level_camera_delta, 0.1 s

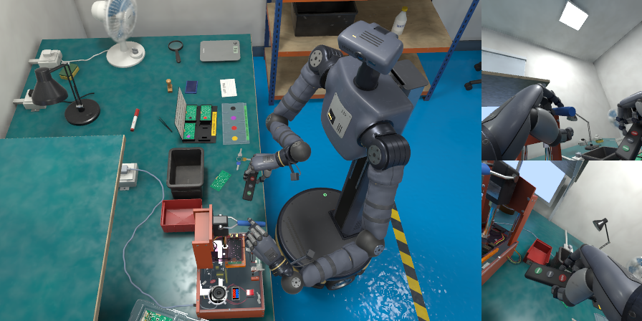R 37 1322 878, -38 92 -8, -93 -37 3, 20, tips 14 23 124, 14 69 125, 6 45 63, -10 43 56, -22 41 51. L 37 1257 656, -50 18 85, 36 93 1, 26, tips 15 -18 125, 15 -74 125, 6 -44 74, -10 -41 66, -22 -40 60. Base. Camera 1542, 0 81 59, 100 0 0

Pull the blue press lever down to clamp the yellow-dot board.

R500500499500500500484t502525492i504474492m500500500r500499500l500500500 L497509499500500502499t500500500i499500500m500500500r500500500l500500500 B500500500
